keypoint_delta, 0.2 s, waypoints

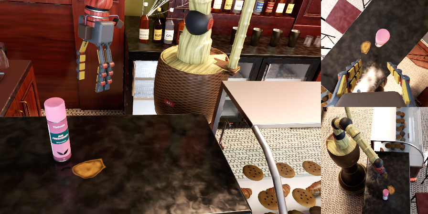R -169 393 699, -9 99 -12, -79 0 61, 85. Camera 656, 5 56 83, 100 -10 0

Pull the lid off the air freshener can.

R462518489497501496497500496
